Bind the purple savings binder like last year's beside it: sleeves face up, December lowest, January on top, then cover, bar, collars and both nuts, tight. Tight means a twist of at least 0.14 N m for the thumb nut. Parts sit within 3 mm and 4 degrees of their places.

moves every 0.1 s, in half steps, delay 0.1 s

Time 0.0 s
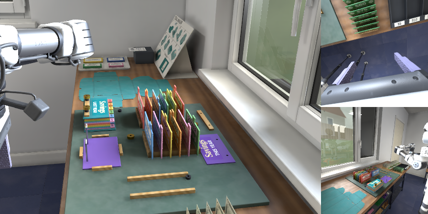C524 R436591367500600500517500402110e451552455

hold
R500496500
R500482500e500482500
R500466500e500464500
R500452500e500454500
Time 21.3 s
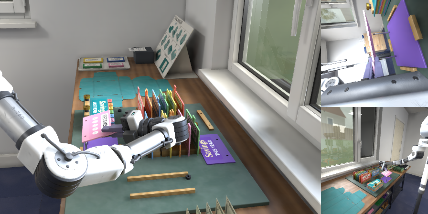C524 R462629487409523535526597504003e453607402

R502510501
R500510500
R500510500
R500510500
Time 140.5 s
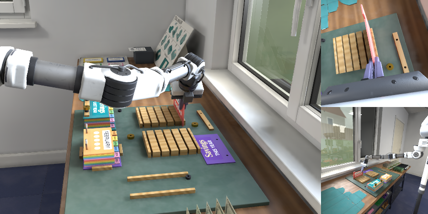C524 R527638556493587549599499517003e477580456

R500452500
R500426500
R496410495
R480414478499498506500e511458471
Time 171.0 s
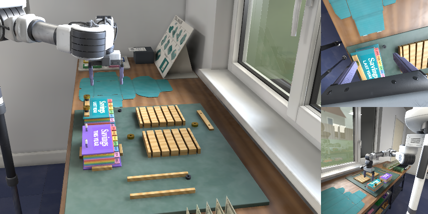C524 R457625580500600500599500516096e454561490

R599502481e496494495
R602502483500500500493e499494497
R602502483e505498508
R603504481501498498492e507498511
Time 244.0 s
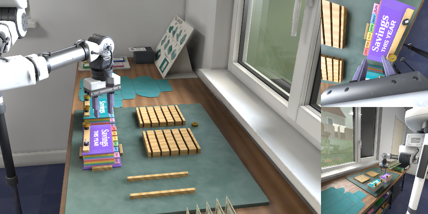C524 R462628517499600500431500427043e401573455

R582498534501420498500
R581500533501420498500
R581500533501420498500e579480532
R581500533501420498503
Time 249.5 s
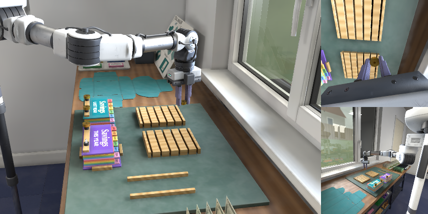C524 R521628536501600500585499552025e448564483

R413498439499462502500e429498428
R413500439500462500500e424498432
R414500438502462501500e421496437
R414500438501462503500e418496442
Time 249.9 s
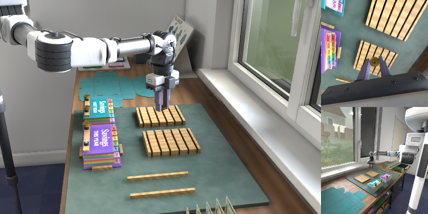C524 R502627523501600500567500574025e431563468

R416498439499462502500e413492447
R416498439500460500500e409494453
R414498438500460500500e402490456
R413498439500462500500e396490462
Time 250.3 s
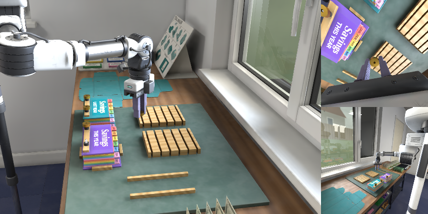C524 R483627509501600500542500591025e411561457

R415498440501462503500e397490469
R416498439502462501500e396484478
R416500439500464500500
R421496442500466500500
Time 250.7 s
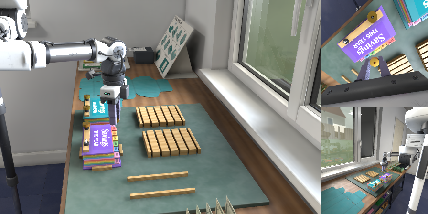C524 R464627496501600500515500599025e387559451

R433500452499472502500
R446506462499480502500
R460510470500488500500
R467510477500494500500
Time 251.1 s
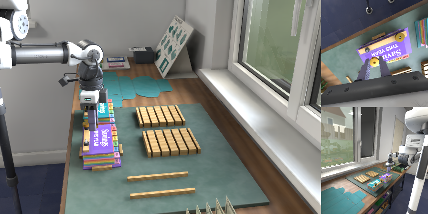C524 R452628487500600500499500600025e370559451

R470512479e464494501
R475512483499498502500
R487508490
hold
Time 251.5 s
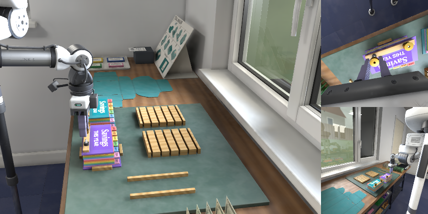C524 R447630484500600499497501600025e364558452

hold
R500498500
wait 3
R502502501
R504506500
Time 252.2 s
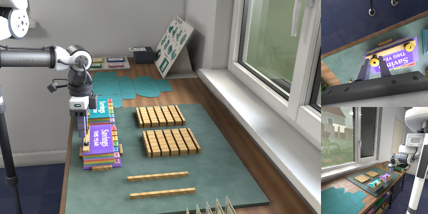C524 R447630484500600499497501600025e364558452

R506508499
R506508499
R504508500
R502510501
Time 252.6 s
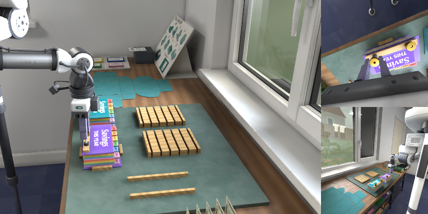C524 R448632484500600499497501600025e365559452

R500510500
R500510500
R500510500
R500510500
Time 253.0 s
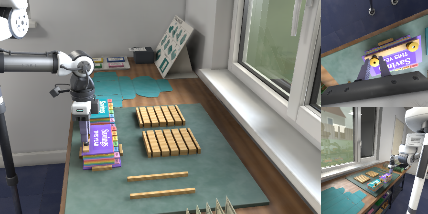C524 R448634484500600499497501600025e366561452

R500508500501500498500
R500508500
R500508500
hold
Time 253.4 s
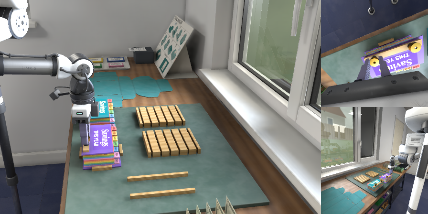C524 R448636484500600500497500600025e365562452

R500500500
hold
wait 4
R502500501500546500500
R502502501500594500500
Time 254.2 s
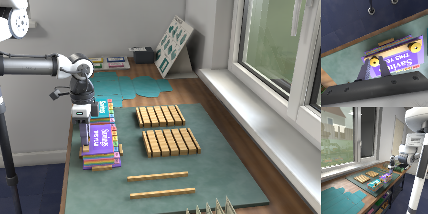C524 R448636484500600500511500599025e365563452

R502502501500610500500
R502502501500612500500
R504502500500612500500e501524503
R504502500500612500500
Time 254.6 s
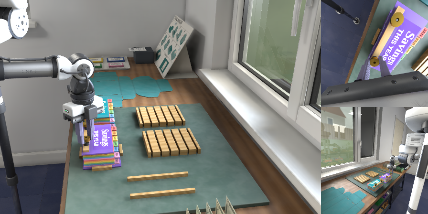C524 R448636484500600500581500559025e364568453

R504502500500612500500
R504502500500612500500
R506502499500610500500
R506500499500610500500e501528506
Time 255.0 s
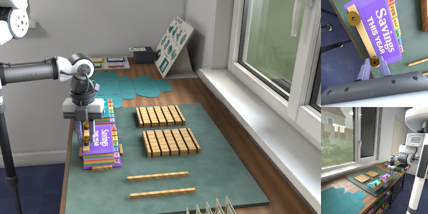C524 R448636484500600500598500480025e364575454

R506500499500612500500
R506502499500612500500
R505502496500612500500
R505502496500612500500e496536510
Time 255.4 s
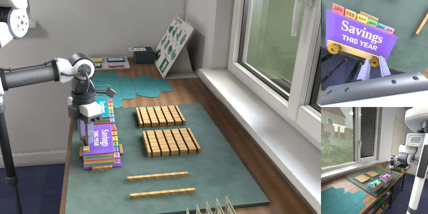C524 R449636484499600500551500414025e364582456

R503502495498612499500
R503502495498612499500e498526508
R503502495498612499500e496500500
R503500495498612499500e497502501
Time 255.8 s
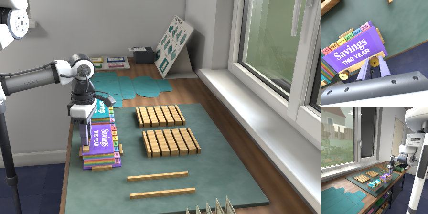C524 R448636484500600500470500405025e363587457

R501500494498612499500e497494498
R501500494498612499500e496498500
R500500496500612500500e498506503
R500500496500614500500e500496500
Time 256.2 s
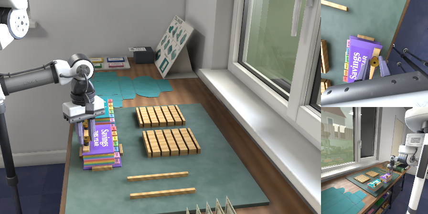C524 R448636484500600501409500458025e363587458

R500500496497612501500
R499500497497612501500e499492497
R499500497499612502500e499492497
R499500497499606502500
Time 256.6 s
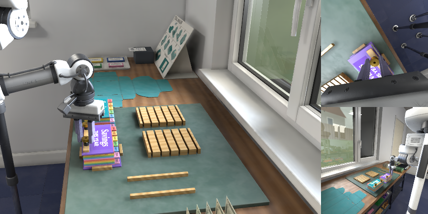C524 R448636484500600500408500540025e363587457

R499500497500578500500
R499500497500544500510
R499500497499518502509
hold
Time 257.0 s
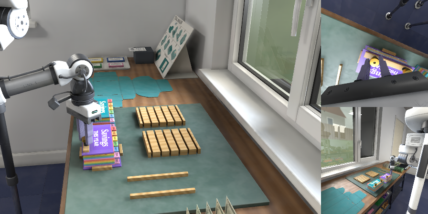C524 R448636483500600500430500572030e363591459

R503500499500496500500e500492496
R503500502500482500500e506488494
R502500501500446500500
R500500500500410500500e503466488
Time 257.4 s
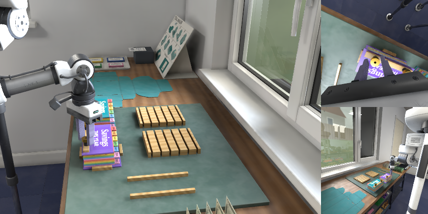C524 R449636483500600500418500557034e363589458

R500500500500392500500
R500500500500390500500e501458487
R500500500501390498500
R500500500501390498500
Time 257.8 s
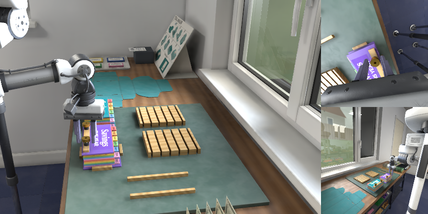C524 R449636483500600500402500479034e363580455

R499500502500388500500e501466491
R500500500500388500500
R500500500500390500500
R500500500500390500500e504468493
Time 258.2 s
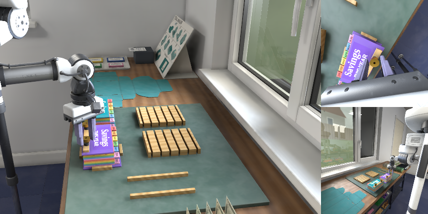C524 R448636483500600500450500413034e364573454

R500500500500388500500
R500500500500390500500
R500500500500390500500e505472496
R500500500500388500500
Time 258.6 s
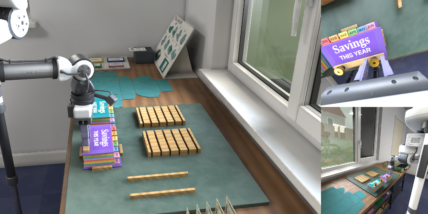C524 R448636483500600500531500405034e365567452

R500500500500388500500
R500500500500390500500e507472497
R500500500500390500500
R500500500500390500500
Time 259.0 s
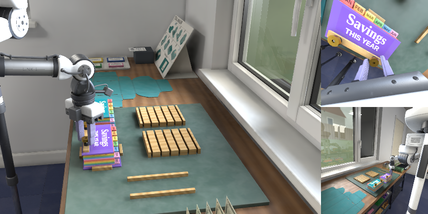C524 R448636483500600499591500460034e366561452

R500500500500390500500
R500500500500388500500e507474497
R502500501500388500500
R500500500500390500500
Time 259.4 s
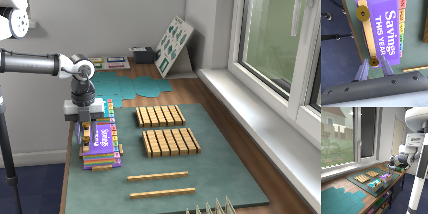C524 R449636483500600499591500541034e367556451

R500500500502390501500
R500498500500390500500
R500500500501390498500e500480500
R500500500501396498466
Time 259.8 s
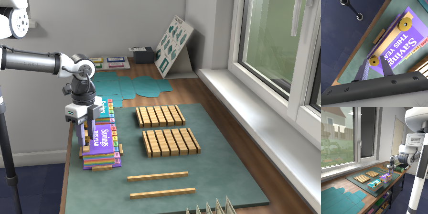C524 R449636483500600500531500595034e368553451

R500500500500436500500
R500500500500478500500
hold
hold
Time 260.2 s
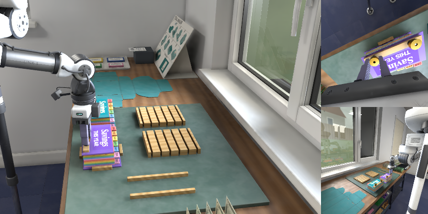C524 R449636484500600500503500600025e368552452

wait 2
R500500500500546500500
R500500500500592500500e496510500
R500500500500610500500
R500500500500610500500
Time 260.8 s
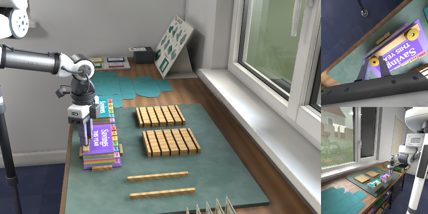C524 R449636483500600500545500589025e368554451

R500500500500610500500
R500500500500610500500e497514501
R500500500500612500500
R502500501500612500500
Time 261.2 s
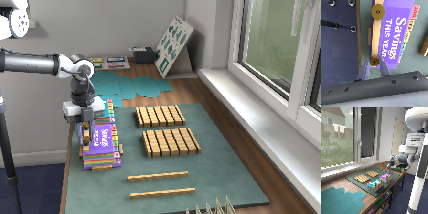C524 R448636483500600500596500526025e366558452

R502500501500610500500
R502500501500610500500e497516501
R502500501500612500500
R502500501500612500500
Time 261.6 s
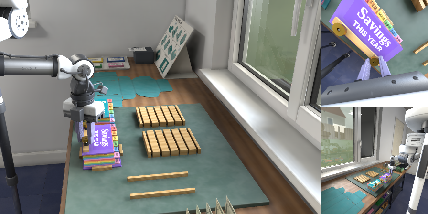C524 R448636483500600499584500446025e365563452

R503500499500610500500
R503500499500610500500e496524502
R503500499500612500500
R503500499500612500500
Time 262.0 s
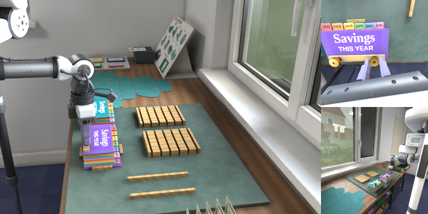C524 R448636484500600499516500401025e365569453

R504500498500610500500e495528504
R504500498501610498500
R504500498498612499500
R504500498498612499500e499530506
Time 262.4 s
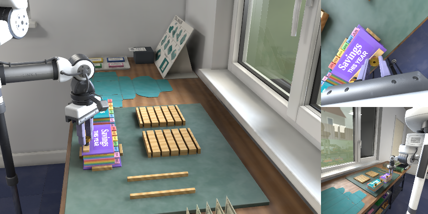C524 R448636484499600500437500422025e364575454

R502500497498612499500
R502500497498612499500
R502500497500610500500e496532510
R502500497500610500500
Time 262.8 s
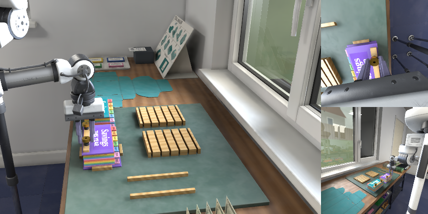C524 R448636484500600500400500495025e363583456

R500500496498612499500
R500500496497606501500e500534512
R500500496499570502500
R500500496500532500510
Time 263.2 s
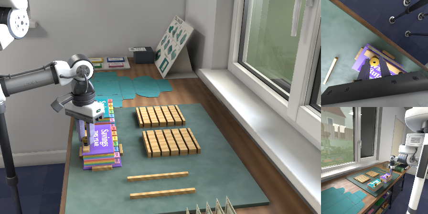C524 R448636484500600500427500569025e363590458

R500500496500510500509
hold
R500500496499494502500
R500500500500482500500
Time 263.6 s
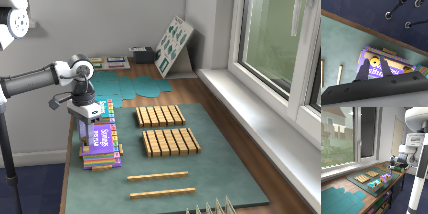C524 R449636483500600500430500572035e363590458

R499500502500446500500
R500500500500410500500e499464486
R500500500500392500500
R500500500500390500500
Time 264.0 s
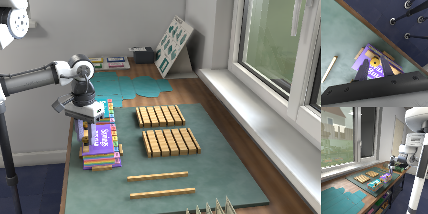C524 R449636483500600500405500531034e363584456

R500498500500390500500e500462488
R500498500500388500500
R500500500501388498500e500466493
R499502502503390499500
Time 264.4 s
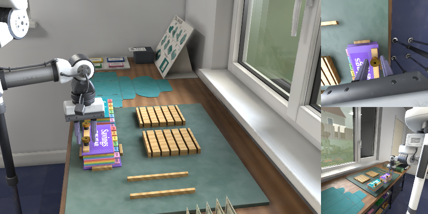C524 R449636483500600499414500450034e363576454

R500500500500390500500e504466493
R500500500500390500500
R500500500500388500500
R500500500500388500500e508470495
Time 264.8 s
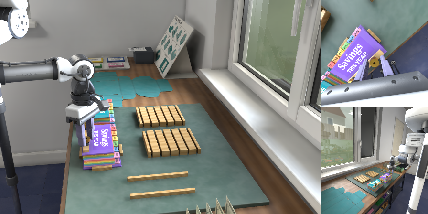C524 R448636483500600500479500402034e364570453

R502500501500390500500
R500500500500390500500
R500500500500390500500e507474497
R500498500500390500500
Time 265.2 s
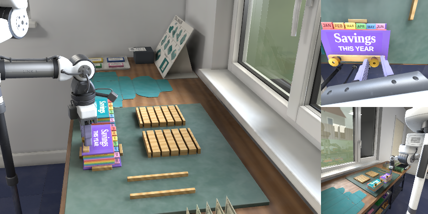C524 R449636483500600500559500419034e366564452

R500500500500388500500
R500500500500388500500e504476498
R500500500501390498500
R500500500500390500500
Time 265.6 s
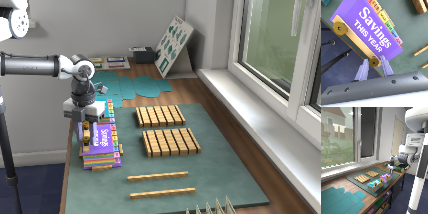C524 R449636483500600499599500490034e367559452

R500500500500390500500e506474499
R500500500500388500500
R500500500500388500500
R500500500500390500500
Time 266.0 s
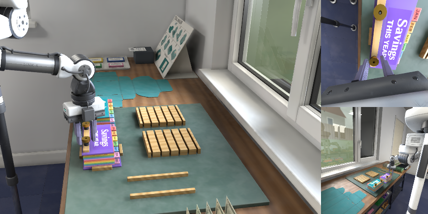C524 R449636483500600500574500567034e368554451

R500500500500390500500
R500500500502396501466e503484499
R500500500502436501500
hold
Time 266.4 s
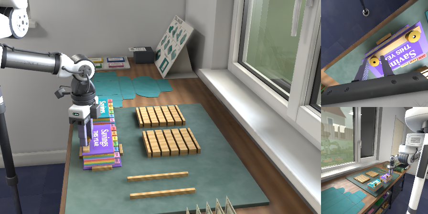C524 R449636483500600500506500600033e369552451

hold
hold
hold
hold
R500500500498546499500
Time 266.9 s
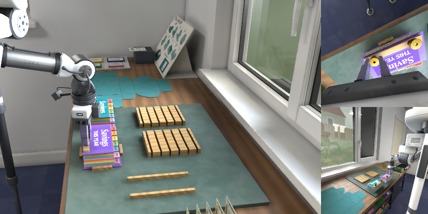C524 R449636484499600500503500600025e369552451

R500500500498592499500e496508500
R500500500500608500500
R500500500500610500500
R500500500500610500500
